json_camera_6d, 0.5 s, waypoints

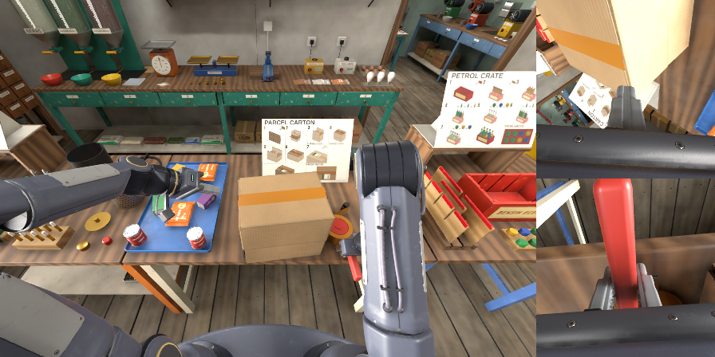R 298 275 795, 0 51 86, -100 1 0, 22. L -157 36 645, 66 19 73, -74 31 59, 0. Base. Head 0 45. Camera 1595, 0 -71 -71
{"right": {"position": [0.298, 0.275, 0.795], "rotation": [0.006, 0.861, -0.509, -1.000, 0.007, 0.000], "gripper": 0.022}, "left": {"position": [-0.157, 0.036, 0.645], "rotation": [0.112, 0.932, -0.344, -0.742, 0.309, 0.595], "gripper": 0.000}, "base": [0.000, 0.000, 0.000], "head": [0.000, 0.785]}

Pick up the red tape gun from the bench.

{"right": {"position": [0.297, 0.275, 0.796], "rotation": [0.007, 0.861, -0.509, -1.000, 0.007, -0.001], "gripper": 0.050}, "left": {"position": [-0.157, 0.036, 0.646], "rotation": [0.112, 0.932, -0.345, -0.742, 0.309, 0.595], "gripper": 0.000}, "base": [0.000, 0.000, 0.001], "head": [-0.001, 0.785]}
